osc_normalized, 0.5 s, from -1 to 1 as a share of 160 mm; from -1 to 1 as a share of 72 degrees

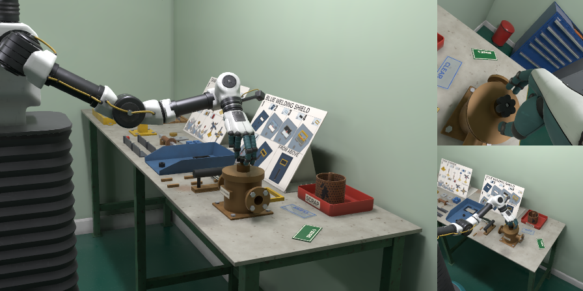R 605 -397 163, 0 -1 -100, -4 -100 1, 61, tips 10 11 124, 25 86 125, 6 86 125, -10 40 62, -21 39 56. Base. Camera -54 -1767 577, 38 89 -24, 92 -39 2

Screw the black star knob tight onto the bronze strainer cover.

[-0.009, 0.006, 0.194, 0.000, -0.023, -0.001, -0.16, 0.007, 0.006, -0.005, -0.003, -0.023, 0.003, 0.000, 0.000, 0.000, 0.002, 0.000, 0.006, -0.003, 0.001, 0.006, 0.000, 0.000, 0.000]
